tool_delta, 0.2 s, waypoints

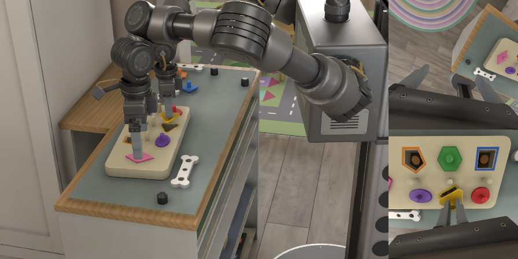R -111 934 1701, 1 100 0, -5 0 100, 13. L -152 765 1265, 0 100 0, 2 0 100, 110. Base. Camera 1024, -2 51 86, 100 4 0

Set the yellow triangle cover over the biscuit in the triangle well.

R502493508500501501494 L500501499 B500500500
